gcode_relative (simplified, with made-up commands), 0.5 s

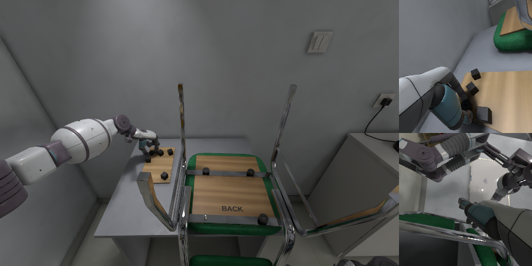R 441 -319 696, 62 69 -37, -61 72 33, 0, tips 83 118 98, 33 101 130, 7 105 137. L 929 272 771, 0 -1 -100, -67 74 -1, 13, tips 21 -35 152, 23 -81 154, 9 -54 86. Base. Head 0 35. Camera 226 0 1401, 81 0 -58, 0 -100 0

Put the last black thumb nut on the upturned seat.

T2 G91 G1 X-8.0 Y-0.9 Z33.5 A0.0 B0.0 C-1.0 S0.0
T2 M100 (middle) -0.1 -0.2 -6.2
